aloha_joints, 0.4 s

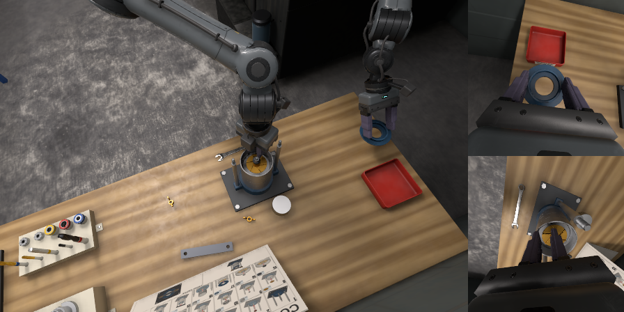R joints 108 0 -130 65 -61 33 -144, 596 -53 189, 0 0 -100, 86 51 0, 22. L joints 96 51 -123 92 -29 -21 -57, 657 329 128, 64 -3 -77, -5 -100 0, 67. Torso joints 454. Base. Camera 881 -184 821, -41 10 -90, 37 93 -7
[1.683, 0.886, -2.150, 1.600, -0.505, -0.359, -0.999, 0.71, 1.889, 0.000, -2.263, 1.126, -1.058, 0.575, -2.508, 0.23, 0.454, 0.000, 0.000, 0.000]

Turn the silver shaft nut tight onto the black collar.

[1.685, 0.889, -2.150, 1.602, -0.505, -0.359, -1.001, 0.61, 1.870, -0.024, -2.310, 1.027, -1.048, 0.630, -2.565, 0.23, 0.454, 0.000, 0.000, 0.000]
